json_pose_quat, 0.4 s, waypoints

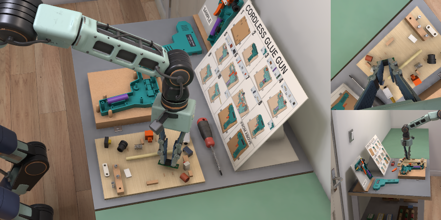R 548 -292 874, -6 -11 -99, -88 48 0, 16. Base. Camera 338 -1027 1880, 17 66 -73, 97 -23 3
{"arm": {"position": [0.548, -0.292, 0.874], "rotation": [0.054, 0.511, -0.857, 0.031], "gripper": 0.016}, "base": [0.000, 0.000, 0.000]}

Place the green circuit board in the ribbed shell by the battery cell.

{"arm": {"position": [0.536, -0.262, 0.921], "rotation": [0.045, 0.550, -0.833, 0.026], "gripper": 0.010}}
